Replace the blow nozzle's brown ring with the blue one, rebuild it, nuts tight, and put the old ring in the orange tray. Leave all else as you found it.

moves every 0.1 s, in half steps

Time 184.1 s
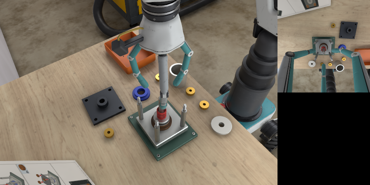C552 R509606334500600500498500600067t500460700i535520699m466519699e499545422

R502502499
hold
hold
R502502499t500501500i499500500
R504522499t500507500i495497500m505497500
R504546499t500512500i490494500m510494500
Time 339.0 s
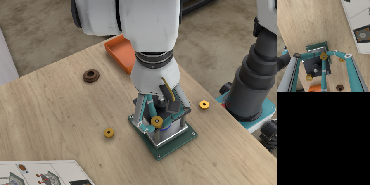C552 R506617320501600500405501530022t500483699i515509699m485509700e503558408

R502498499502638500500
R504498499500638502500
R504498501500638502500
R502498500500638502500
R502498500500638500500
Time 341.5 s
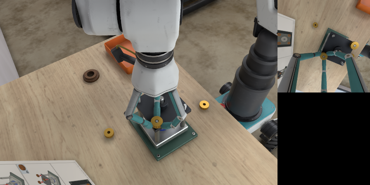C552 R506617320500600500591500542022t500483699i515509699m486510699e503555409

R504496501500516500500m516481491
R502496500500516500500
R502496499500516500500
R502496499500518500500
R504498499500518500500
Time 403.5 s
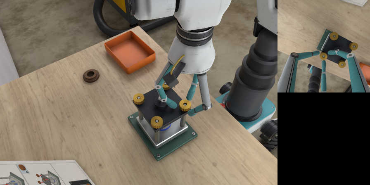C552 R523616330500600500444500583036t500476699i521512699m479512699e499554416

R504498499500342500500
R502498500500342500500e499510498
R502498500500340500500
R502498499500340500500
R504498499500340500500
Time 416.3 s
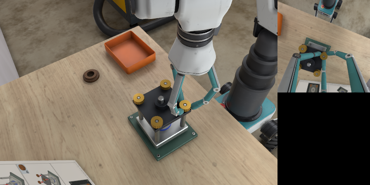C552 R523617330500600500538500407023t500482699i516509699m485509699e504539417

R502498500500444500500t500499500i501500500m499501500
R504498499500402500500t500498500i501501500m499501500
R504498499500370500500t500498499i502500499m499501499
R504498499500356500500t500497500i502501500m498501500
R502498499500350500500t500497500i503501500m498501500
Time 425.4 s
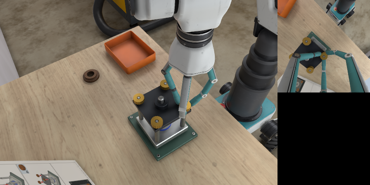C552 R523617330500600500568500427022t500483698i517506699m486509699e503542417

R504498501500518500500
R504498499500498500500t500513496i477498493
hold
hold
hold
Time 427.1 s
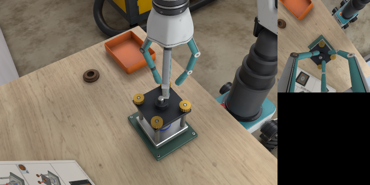C552 R511606339500600500578500438038t500475699i522512699m478512699e500539426

R397522583502476500500
R397528583500474500500
R397532581500474500500
R398536579500474500500
R399540580502474500500
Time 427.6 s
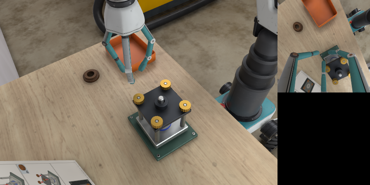C552 R489613356500600499588499453038t500475699i522512699m478512699e492545444

R399542580501472502500
R399546580501472502500
R402550578500474502500e484532570
R402552578500474500500e486534563
R404556577500476500500
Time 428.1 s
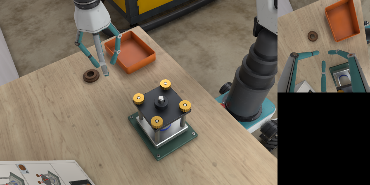C552 R468623373500600500596500471038t500475699i522512699m478512699e488552459

R407560574500476500500
R417564566501478502500
R433562555501478502500
R453552538500480502500
R474538522500484502500
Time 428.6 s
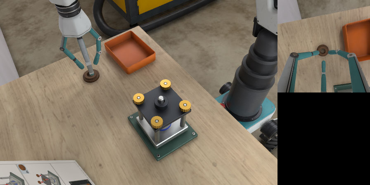C552 R453636385500600500599500486038t500475699i522512699m478512699e486559468

R489522510500488502500
hold
R502502500
hold
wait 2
R502508499t500493500i505503500m495504500
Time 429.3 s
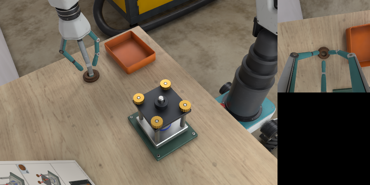C552 R452638385500600500599500490038t500475699i522512699m478512699e486561469

R502520499t500488500i510506500m490506500
R502530499t500488500i510506500m490506500
R504530499
R504524499i503502500
R504516501
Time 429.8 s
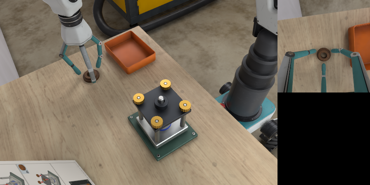C552 R452643385500600500599500490063t500462699i533519699m467519699e485563469

R502512500
R502510500
hold
hold
hold
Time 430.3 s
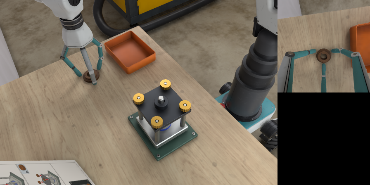C552 R452645385500600500599500490064t500461699i534519699m467519699e485564469

R502500499t500505500i496498500m504498500
Rt500511500i491495500m509495500
Rt500512500i490495500m510494500
Rt500510500i490495500m510494500
Rt500502499i497499499m503498499
Rt500505498i492496498m508495498
Rt500510497i487492496m513492496
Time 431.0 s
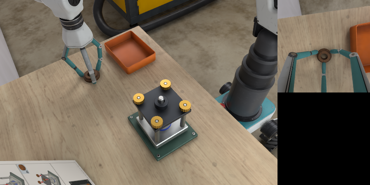C552 R452645385500600500599500490051t500470699i529516699m472516699e485565468

Rt500511497i486492496m514491496
R504492501502502500500i486492497
R503476503
R514454510500506500500
R534432521500512500500
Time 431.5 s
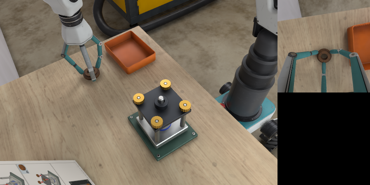C552 R453641386500600500599500488050t500471699i528516699m473516699e485563469

R557422537500518500500
R574424550500522500500e516462568
R586434561500524500500
R595446567500526498500
R596462568500526498500
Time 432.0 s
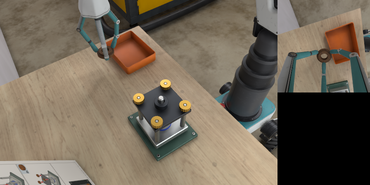C552 R468628397499600499596501472050t500471699i528516699m473516699e489556482

R593480565500526498500
R579498555502524499500
R557514537502522499500
R532520520502518499500
R516516508
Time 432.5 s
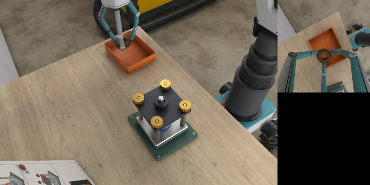C552 R481629406500600500590500457050t500471699i528516699m473516699e492557494

hold
hold
hold
hold
R506520501
R507546504e501514513
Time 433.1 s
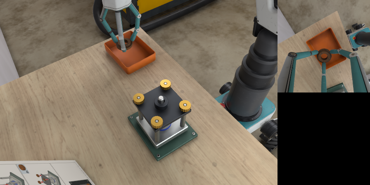C552 R482632406500600501590500456050t500471699i528516699m473516699e492557494

R507566506
R505570503498502500500
R504556501
R504538501
R502518499
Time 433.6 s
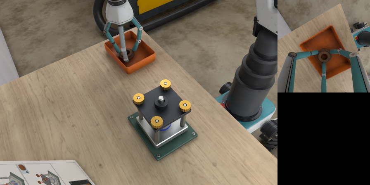C552 R482643407501600500590499455050t500471699i528516699m473516699e491562495

hold
hold
R502498499
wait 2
Rt500505499i493496498m507496498
Rt500501500i500500501m500500501
Rt500499500i501501500m499500500
Rt500498500i501501500m499501500
Rt500498500i502501500m498501500
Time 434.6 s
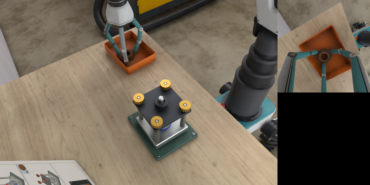C552 R482644407500600500589499455053t500469699i530517699m471517699e491562495

Rt500497500i502501500m498501500
Rt500498500i503501500m497501500
Ri502501500m497501500
Rm498501500
hold
R502494499
R502490499m501500500
R502472499t500499500
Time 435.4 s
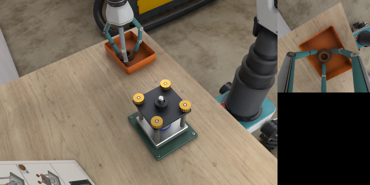C552 R482644407500600500589499455059t500466699i532518699m468519699e491562495

R502446500t500498500i499500500
R509420504m499500500
R520400509m499500500
R533388517t500499500
R542384523e520458526
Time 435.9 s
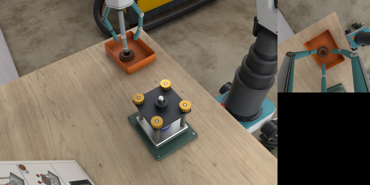C552 R484629408500600499589500455060t500464699i531519699m468519699e493557497

R547384526
R551390527
R549408527
R542434523502500500500
R529460516
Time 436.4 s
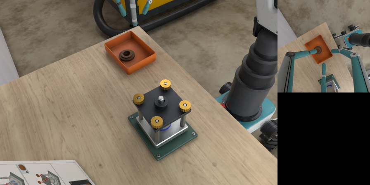C552 R493608413500600499590500455060t500464699i531519699m468519699e497550501

R516478508
hold
hold
hold
hold
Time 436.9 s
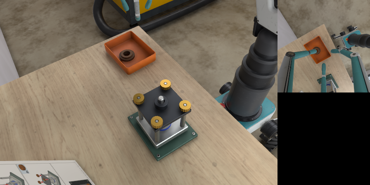C552 R495606415500600500589500455060t500464699i531519699m468519699e497549502

hold
hold
hold
hold
hold
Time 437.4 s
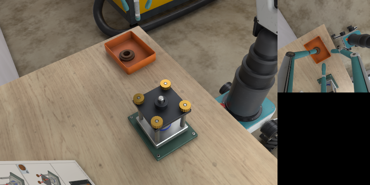C552 R495606415500600500589500455060t500464699i531519699m468519699e497549502

done
